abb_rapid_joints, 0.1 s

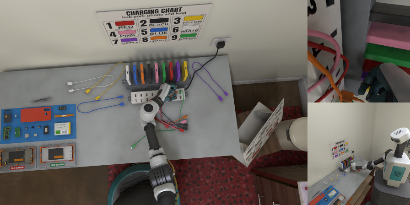R joints 36 9 33 -69 -54 34, 567 -478 886, -25 -81 -53, 94 -33 6, 6, tips 18 32 106, 18 62 108, 7 43 74, -10 40 66, -22 39 60. Torso joints 430. Base. Camera 368 -270 2091, 16 -6 -99, -41 -91 -1
MoveAbsJ [35.7,8.9,32.8,-69.1,-54.1,33.7], vmax, fine, tool0;
g_MoveTo 5.9;
Set_thumb [17.7,31.6,106.5];
Set_index [18.1,61.9,108.0];
Set_middle [6.6,43.1,74.4];
Set_ring [-10.1,40.3,66.3];
Set_little [-21.7,39.2,59.8];
Set_torso [430.4];
Set_base [0.0,0.0,0.0];

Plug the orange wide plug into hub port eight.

MoveAbsJ [34.9,7.8,37.6,-67.3,-56.5,29.7], vmax, fine, tool0;
g_MoveTo 6.1;
Set_thumb [18.2,31.2,106.5];
Set_index [17.9,62.2,108.2];
Set_middle [6.6,43.2,74.6];
Set_ring [-10.2,39.7,66.0];
Set_little [-21.4,39.3,60.0];
Set_base [-0.2,-0.1,0.0];
